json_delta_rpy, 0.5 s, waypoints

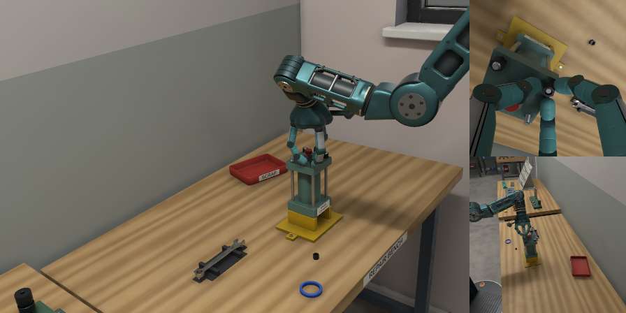R 445 232 210, 0 0 -100, -48 88 0, 19, tips 0 -18 152, 15 9 152, -16 9 152. Base. Camera -562 748 729, 87 -28 -41, -33 -94 -7

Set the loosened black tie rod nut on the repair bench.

{"arm": {"position": {"x": -0.8, "y": -0.8, "z": 0.7}, "rotation": {"roll": 0.0, "pitch": 0.0, "yaw": 0.8}, "thumb": {"thumb_x": 0.0, "thumb_y": -0.3, "thumb_z": -0.2}, "index": {"index_x": -0.4, "index_y": -0.3, "index_z": -0.4}, "middle": {"middle_x": 0.3, "middle_y": -0.6, "middle_z": 0.1}}, "base": {"forward": -0.1, "left": 0.0, "turn_left": 0.0}}
